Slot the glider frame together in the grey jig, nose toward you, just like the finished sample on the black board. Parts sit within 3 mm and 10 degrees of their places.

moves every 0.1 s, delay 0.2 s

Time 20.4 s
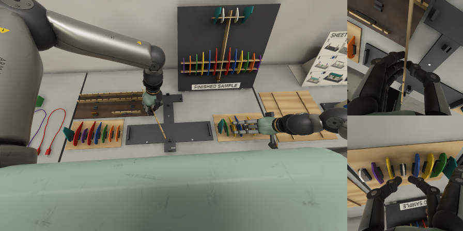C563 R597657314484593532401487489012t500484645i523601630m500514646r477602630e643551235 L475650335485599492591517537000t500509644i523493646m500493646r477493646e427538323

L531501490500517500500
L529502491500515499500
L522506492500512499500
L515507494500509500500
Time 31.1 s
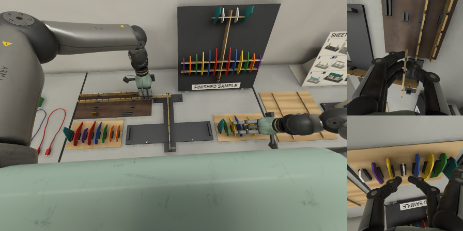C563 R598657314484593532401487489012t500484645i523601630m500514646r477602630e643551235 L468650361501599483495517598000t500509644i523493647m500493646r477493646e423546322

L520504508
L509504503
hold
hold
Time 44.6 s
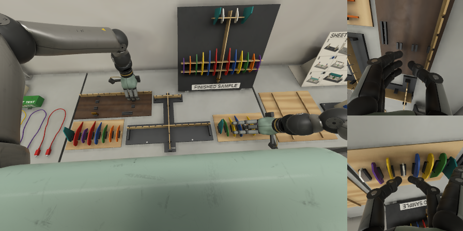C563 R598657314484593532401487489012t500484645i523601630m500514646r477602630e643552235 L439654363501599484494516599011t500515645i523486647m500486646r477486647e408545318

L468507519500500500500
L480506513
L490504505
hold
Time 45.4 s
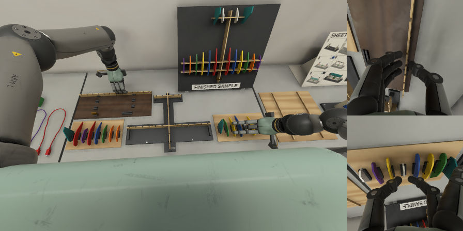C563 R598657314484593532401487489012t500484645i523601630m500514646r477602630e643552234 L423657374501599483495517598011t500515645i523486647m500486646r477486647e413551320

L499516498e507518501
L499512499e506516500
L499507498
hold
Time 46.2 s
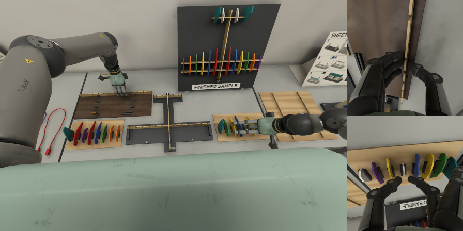C563 R598657314484593532401487489012t500484645i523601630m500514646r477602630e643552234 L423664374501599483495517598011t500515645i523486647m500486646r477486647e415557320

Lr500505500
Lt500496500i500506499m500505500r500505500
Lt500496500i500505499m500505500r500505500
Lt500501500i500501500m500505500r500505500
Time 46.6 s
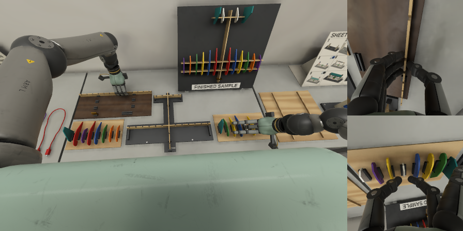C563 R598657314484593532401487489012t500484645i523601630m500514646r477602630e643552234 L423664374501599483495517598003t500512645i523492647m500491647r477491647e416557320

L499499499t500493497i500504498m500503498r500504498
L499497499t500485492i500508496m500506496r500507496
L500487499t500478488i500512494m500509494r500510494
L503477497t500480489i500511495
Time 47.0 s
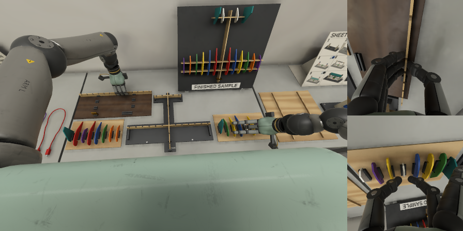C563 R598657314484593532401487489012t500484645i523601630m500514646r477602630e643552234 L423663374501599483495517598000t500510644i523493646m500493646r477493647e416557320

L513474487m500510496r500510495
L525476477t500481490
L533482471
L538487467
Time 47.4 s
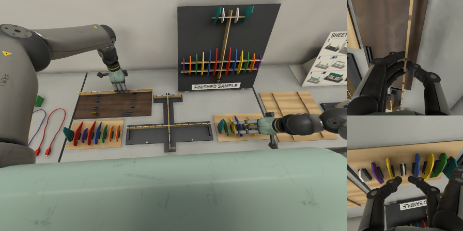C563 R598657314484593532401487489012t500484645i523601630m500514646r477602630e644552234 L429654370501599484495516598000t500509644i523493646m500493646r477493646e408548318

L541491466
L541493467
L540496466
L540497465
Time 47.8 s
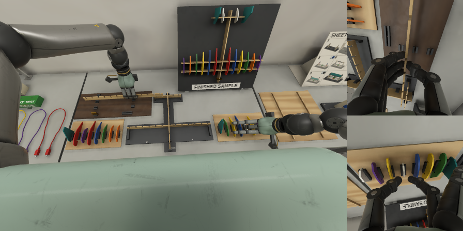C563 R598657314484593532401487489012t500484645i523601630m500514646r477602630e643552234 L446649356501599484495516599000t500509644i523493646m500493646r477493646e404545316

L540497466e513496504
L541497466e519490507
L541498466e520497507
L541499466e520505507
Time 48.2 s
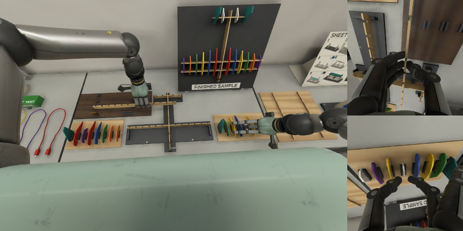C563 R598657314484593532401487489012t500484645i523601630m500514646r477602630e644552234 L465648341501599484495516599000t500509644i523493646m500493646r477493646e408544318

L540500466e523506507
Re500499503 L540501466
L541501466
L541501466500500500500
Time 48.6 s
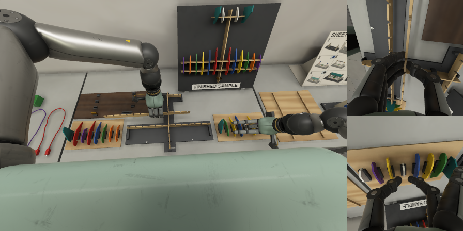C563 R597656314484593532401487489012t500484645i523601630m500514646r477602630e643552234 L483648326501599483495517598000t500509644i523493646m500493646r477493646e418545321

L539503466
L538503468
L530505475
L520505483
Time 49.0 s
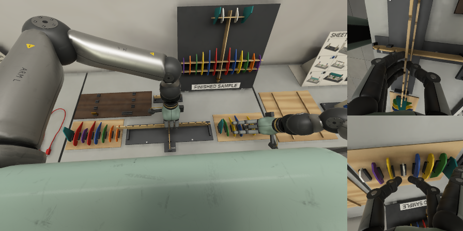C563 R597657314484593532401487489012t500484645i523601630m500514646r477602630e643552235 L500650312501599483495517598000t500509644i523493646m500493646r477493646e433550324

L510503490
hold
hold
hold
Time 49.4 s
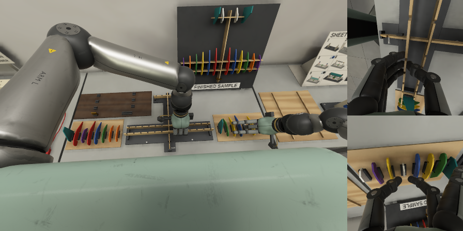C563 R597657314484593532401487489012t500484645i523601630m500514646r477602630e643552235 L506652308501599483494517598000t500509644i523493646m500493646r477493646e438552324

hold
R499501498 L499501499502500501500
R498503497 L499503498504500501500
R498504497 L499505498504500501500
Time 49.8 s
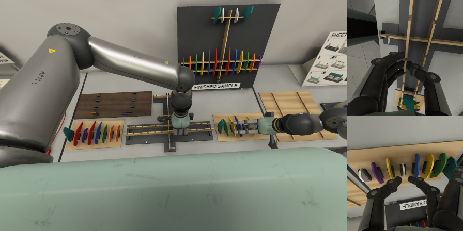C563 R597657314484593532401487489012t500484645i523601630m500514646r477602630e643552235 L506652308500599484494516599000t500509644i523493646m500493646r477493646e439552324

R499504498 L499505498
R499504498 L498505499
R498505498 L498505500
R498505498 L499505499
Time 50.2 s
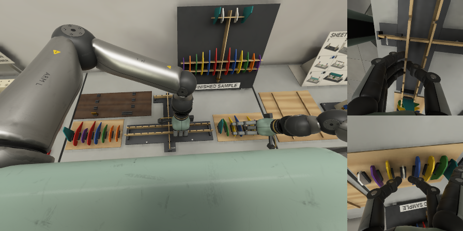C563 R597659313484593532401487489012t500484645i523601630m500514646r477602630e643552236 L506654307499599488494512599000t500509644i523493646m500493646r477493646e440554324

R499504499e500498508 L500505499
R499504499e502495508 L499505499
R499504498 L499505499
R499504499 L499505499
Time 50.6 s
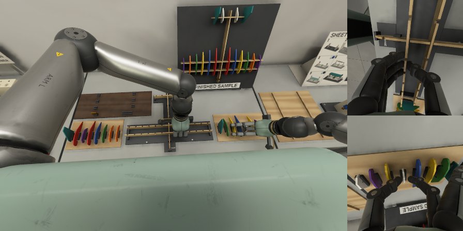C563 R597662313484593532401487489012t500484645i523601630m500514646r477602630e643551238 L506657307499599488494512599000t500509644i523493646m500493646r477493646e440555324

R499505499 L499505499
R500503499 L499503499
R500501499 L499501499
hold
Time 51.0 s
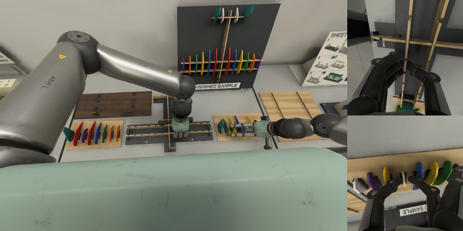C563 R597664313484593532401487489011t500485644i523601630m500514646r477602630e644551240 L506659307500599488494512599000t500509644i523493646m500493646r477493646e440557324

Rt500499501
hold
Rt500502501m500497501 Lt500490496i500506498m500505498r500505498
R501501500t500504500m500496500 L499499499t500501500i500501500m500501500r500501500
Rt500504500m500495500 Li500499500m500499500r500499500
Rt500504500m500494499
Rt500504501m500495500 Lt500500499i500499500m500499500r500499500
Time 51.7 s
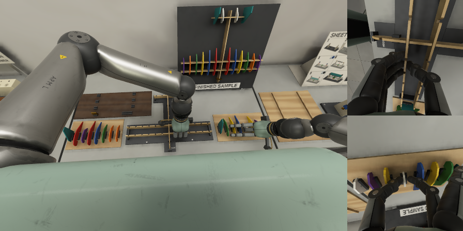C563 R597664313484593532401487489005t500488644i523601630m500511647r477602630e644551240 L506659307499599488494512599001t500511644i523493647m500493646r477493646e441557324

Rt500502499i500501499m500495498 Lt500501500i500499500m500499500r500499500
Rt500510495i500499501m500483491r500498502 Lt500503500i500496500m500496500r500496500
Rt500517490i500496504m500472483r500495504 Lt500503500i500497500m500497500r500497500
R499492499t500519489i500493506m500469480r500492507 L499494499i500497500m500497500r500497500
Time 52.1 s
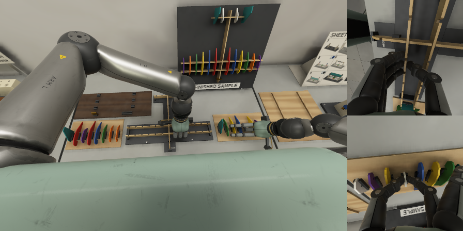C563 R597664313484593532401487489001t500490645i523601631m500509647r477602630e644551240 L506659307499599488494512599003t500512644i523491647m500491646r477491647e440557324

R497480500t500520489i500492506m500468480 L499485499i500497500m500498500r500497500
R487471505t500517491i500494505m500473484r500494505 L492482499500498500500t500501501m500498500
R472470512t500511495i500494504m500481491r500493505 L481487498500493500500m500498500
R460476519t500509496i500493504m500485493 L469494499500488500500
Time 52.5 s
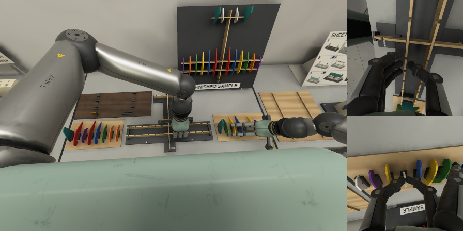C563 R596659313484593532401487489000t500492644i523594637m500507646r477595636e643550238 L505655307499599488494512599009t500515644i523487647m500488646r477487646e438554324

R454483522t500508496m500486493 L460496500499485500500
R451488523i500495503m500485493 L456496499499484500500
R452492522i500494503 L456497499500484500500e451496489
R452494522t500509496 L456497498500483500500e452495486
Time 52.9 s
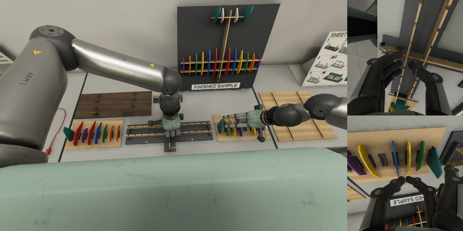C563 R579650322484593532401487489000t500491644i523586641m500508646r477587642e643551258 L491652307502599487475513596011t500515645i523486647m500486646r477486646e420553322

R453495522 L457497498500483500500e451496482
R452497522i500496502 L456498498500483500500e451497478
R451498523 L455498498500483500500e451497474
R451498523500500501500 L456498498500483500500e453496471
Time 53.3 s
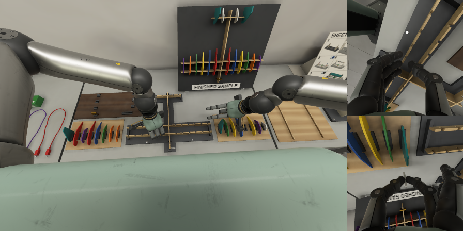C563 R558648332484593533401487489000t500491644i523581644m500507646r477586642e632552287 L473651307506599488452513587011t500515645i523486647m500486646r477486646e398552314

R452499523e457499549 L456498498500483500500
R452500522 L457498498500483500500
R452501522 L457499498500484500500
R452502522 L456499498500484500500
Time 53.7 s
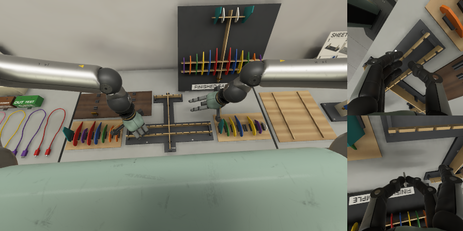C563 R537647343484593532402486489000t500491644i523578645m500507646r477586642e614551309 L453650307509599490431513571011t500515645i523486647m500486646r477486646e379550299

R453503522e452502530 L456498499500483500500
R454504522 L457499499500483500500
R454504522t500510496m500484492 L458499499501483500500
R460505519t500512494m500481490 L458499498501483500500
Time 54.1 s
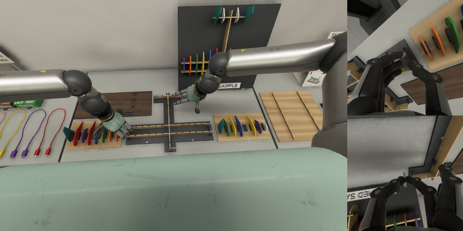C563 R516649353484593532401487489000t500491644i523578645m500507646r477586642e594553323 L434650306512599493415514551011t500515645i523486647m500486646r477486646e364549280

R470506513t500514493m500478488 L457499499500484500500
R483505508t500516492m500475486 L458499499500484500500
R495501503t500514493i500499500m500477487 L459499498500483501500
Rt500508496m500486493 L459499498500483501500
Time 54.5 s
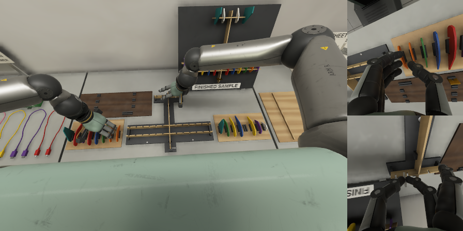C563 R500652361484593532401487489000t500492644i523578645m500507646r477586642e580556327 L415650306514599497405514528011t500515645i523486647m500486646r477486646e356550260

R502499499i500499500 L458500498500483500500
L463502498500486500500
L472503499500489501500
L484503499500493501500
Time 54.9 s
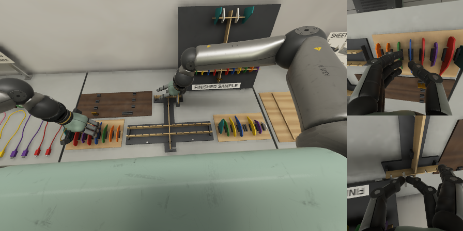C563 R500652362484593532402486489000t500491644i523577645m500507646r477586642e580556328 L396651306514599500401514503011t500515645i523486647m500486646r477486646e353550246

hold
L500499500
hold
hold
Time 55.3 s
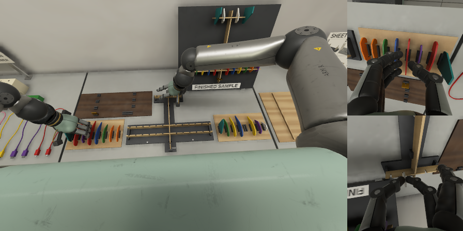C563 R500652362484593532402486489000t500491644i523577645m500507646r477586642e580556328 L390652306514599501401514494011t500515645i523486647m500486646r477486646e353550244

hold
L502499499
R502500499 L503499499
hold
R502499499
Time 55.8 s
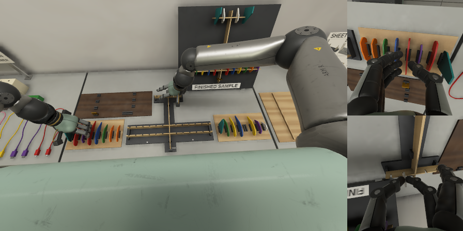C563 R500652362484593533402486489000t500491644i523577645m500507646r477586642e580556328 L391652306514599501401514495011t500515645i523486647m500486646r477486646e354550244

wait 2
Lt500501500i500499500r500499500
Lt500509503i500487504m500491503r500487504
Lt500526506i500456504m500472506r500460505
Lt500544504i500431494m500453503r500434495
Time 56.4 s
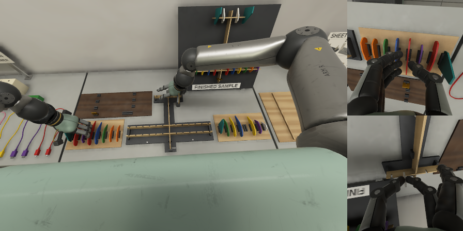C563 R500652362484593532402486489000t500491644i523577645m500507646r477586642e580556327 L391652306514599501401514495012t500516645i523486647m500486646r477486647e353550244

Lt500549498i500429481m500450497r500435486
Lt500537495i500453479m500465494r500455483
Lt500522495i500477485r500479489
Lt500513496i500490492r500487491
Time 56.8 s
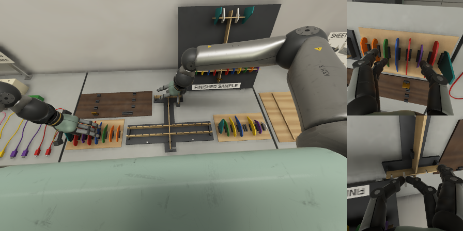C563 R500652362484593532402486489000t500491644i523577645m500507646r477586642e580556328 L391652306514599501401514495103t500558650i523413641m500437650r477419643e353550244

Lt500509497i500494495r500489492
Lt500505499
Lt500499499m500500499
Lt500497500m500507502
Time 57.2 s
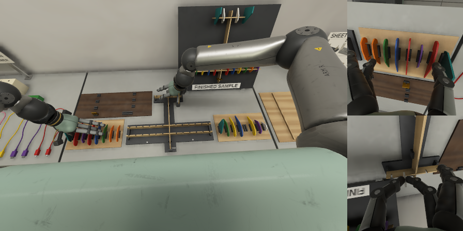C563 R500652362484593532402486489000t500491644i523577645m500507646r477586642e580556328 L391652306514599501401514495126t500575645i523398630m500427647r477399631e353550244

Lt500480507m500514504
Lt500479506m500514504
Lt500479506m500514503
Lt500479504m500514502
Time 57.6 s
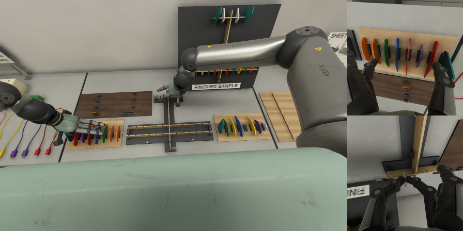C563 R500652362484593532402486489000t500491644i523577645m500507646r477586642e580556328 L391652306514599501401514495114t500567648i523397629m500435649r477399631e353550244

Lt500482502m500514502
Lt500486501m500514501
Lt500490500m500514501
Lt500492499m500514500
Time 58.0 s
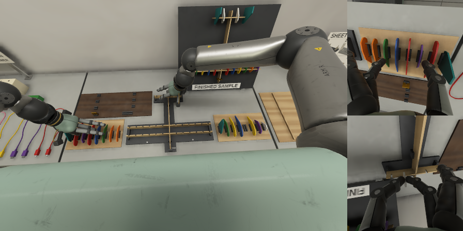C563 R500652362484593532402486489000t500491644i523577645m500507646r477586642e580556328 L391652306514599501401514495074t500544653i523397629m500452652r477399631e353550244

Lt500491498m500514499
Lt500491498m500514499
Lt500490497m500514498
Lt500480493m500519495r500498498
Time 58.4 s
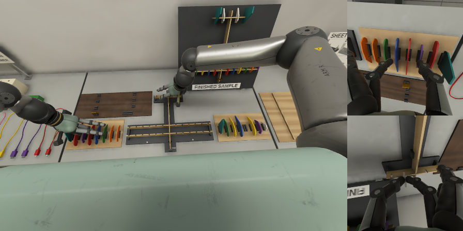C563 R500652362484593532402486489000t500491644i523577645m500507646r477586642e580556328 L391652306514599501401514495048t500534652i523397629m500468652r477399631e353550244

R500501499 L501501500t500485494m500512496
R500502499 L501503500t500490495m500506497
R500502499 L500504499
R500503499 L500505498501500500500
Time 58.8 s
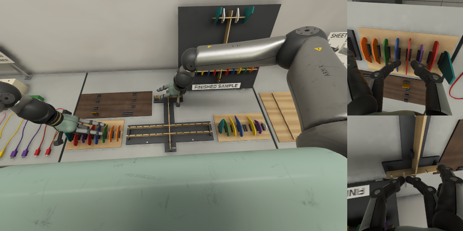C563 R500653362484593532402486489000t500491644i523577645m500507646r477586642e580557328 L391652306514599501401514495014t500517647i523397629m500486648r477399631e353550245

R501504499 L501505499
R501504499 L501504499
R501503499 L500504499
R501503499 L500505499
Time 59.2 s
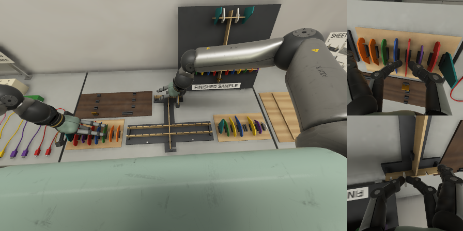C563 R500654362484593532402486489000t500491644i523577645m500507646r477586642e580558328 L391655306514599502401514495011t500515645i523397629m500486647r477399631e354550245

R501504499 L500505500
R501504499 L501504500
R501504499 L501504499
R501504499 L501505499
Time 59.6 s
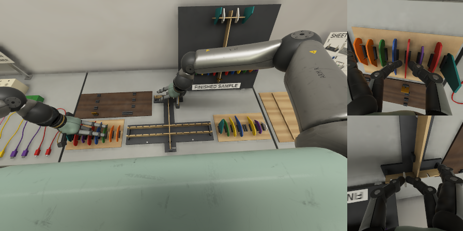C563 R500656362484593532402486489000t500491644i523577645m500507646r477586642e579559327 L390657306514599502401514495011t500515645i523397629m500486647r477399631e354551246

R501504499 L501505499
R501504499 L501504499
R501503499501500500500 L500504499
R501502499e498499501 L500503499
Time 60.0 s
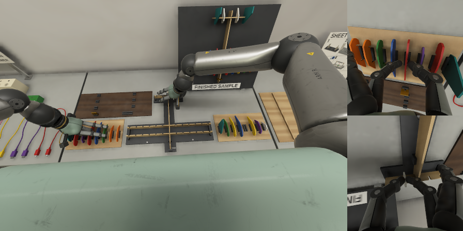C563 R500659362484593532402486489000t500491644i523577645m500507646r477586642e579561327 L390660306514599502401514495011t500515645i523397629m500486647r477399631e354551247

L501501499
hold
hold
hold
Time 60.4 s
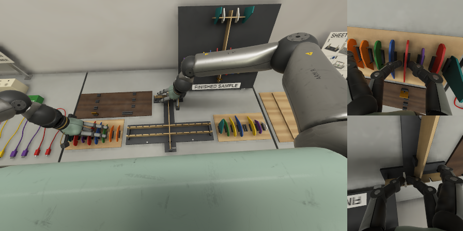C563 R500659362484593533402487489000t500491644i523577645m500507646r477586642e579560327 L390661306514599502401514495011t500515645i523397629m500486647r477399631e354552247

Rt500506498m500491496 Lt500498500m500503500r500498498
R501498499t500501499m500498499r500501500 L500499499t500495500m500506500
Rt500499500m500501500
Lt500495500m500506499r500498498
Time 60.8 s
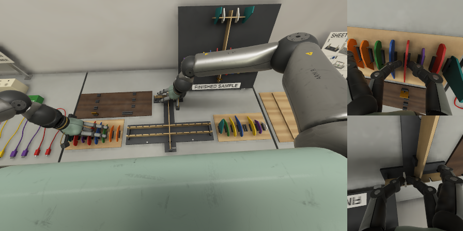C563 R500659361484593533402487489000t500491644i523577645m500508646r477586642e579560327 L390661306514599502401514495010t500515645i523397629m500487647r477399631e354552247

Rt500499500 Lt500495500m500506499
Rt500499500m500500499 Lt500499500m500502499
Rt500496500i500502499m500504500r500501500 Lt500493497i500503503m500513494r500499499
R501498500t500496500 L501497499t500485492i500506505m500525486r500502501
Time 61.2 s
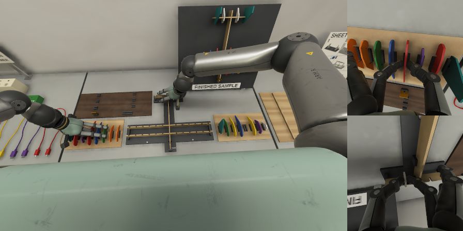C563 R500659361484593533402487489002t500489644i523577645m500509647r477587641e579560327 L390661306514599502401514495001t500510645i523397629m500492647r477400632e354552247

R501490500i500504498m500504500r500502499 L503488499t500479488i500506505m500531480r500505504
R503482498i500514493r500506495 L507478500i500506505r500506505
R512483492498500500500i500517490r500509493 L522475500i500506505m500531481r500505503e499494506
R521488485496500500500i500516490r500507495 L537476501i500506505r500503502e502495517
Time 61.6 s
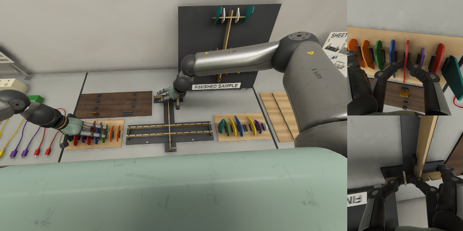C563 R500656362484593533402487489010t500486644i523580644m500513646r477587641e580558327 L391658306514599502401514495000t500509644i523403633m500494646r477406636e354551245

R531491479495500500500i500512491r500512490 L547481502i500507505r500502502e503495528
R538492475494500499500t500499500i500508494 L551488502r500505503
R542492473493500499500i500505496r500508494 L552491502r500504502
R541492472493500499500r500506495e538491483 L552493502i500502501r500501500
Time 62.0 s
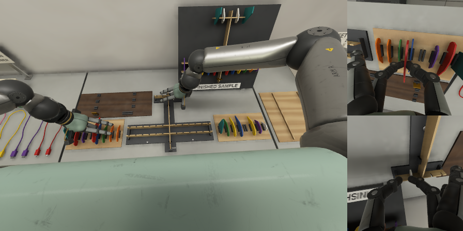C563 R510651355484595528401486490011t500485644i523599633m500514646r477595636e592554324 L407649307514599502401514495000t500509644i523410639m500494646r477409639e355549255

R541493472493500499500r500506495e536490481 L552495502
R541494472493500499500r500503497e536493478 L553496502i500502501
R542495472493500499500e536495475 L553496502i500503502
R541496472493500500500r500501499e535495472 L552497501
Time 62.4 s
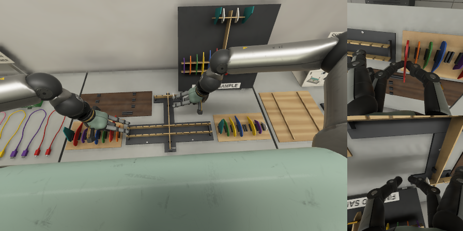C563 R528648342485597518401486491012t500484644i523602629m500514646r477602630e608551314 L430647308514599502401514495000t500509644i523413641m500494646r477417644e362548276

R541496472493500500500r500503497 L551498501
R541495473493500499500 L552499502
R540496473493500499500 L552500502
R538498474494500499500 L552501502e547505540
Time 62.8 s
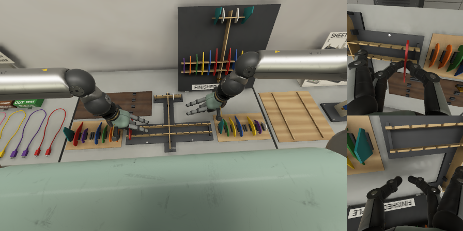C563 R546647330485599508401486493012t500484644i523602629m500514646r477600631e623549301 L452646309514599502401514495000t500509644i523415642m500494646r477417644e378550298

R530501479495500499500 L550502502e549503535
R520502486496500499500 L547503502e547503529
R509501493 L538504501e538507520
R502500498 L525505500e526506512
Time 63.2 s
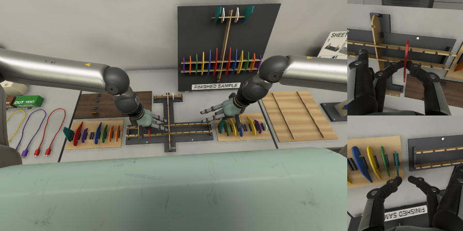C563 R560646320486599500401486494012t500484644i523602629m500514646r477600631e632549289 L475647311514599502401514495000t500509644i523415643m500494646r477417644e399551314

R499499499500500500500 L511503500e512504505
hold
hold
hold
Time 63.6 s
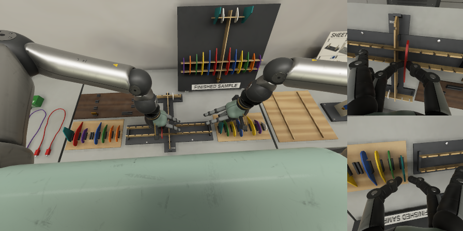C563 R562647319486599499401486494012t500484644i523602629m500514646r477600631e632549287 L484648311514599502401514495000t500509644i523415643m500494646r477417644e406553317

L500499499
hold
R498499499
L499500499
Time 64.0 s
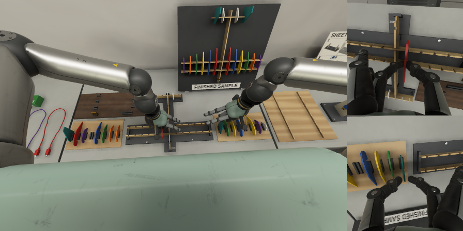C563 R562647319486599499401486494012t500484644i523602629m500514646r477600631e632549288 L485648311514599502401514495000t500509644i523415643m500494646r477417644e406553317

R498499499
hold
hold
hold
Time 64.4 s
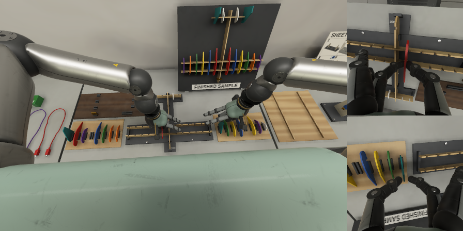C563 R562647319486599499401486494012t500484644i523602629m500514646r477600631e632549288 L485648311514599502401514495000t500509644i523415643m500494646r477417644e406553317

R500501500 L499500499
R499503500 L498503499
R499504500 L498505499
R499505500 L498505499
R499505499 L499505499
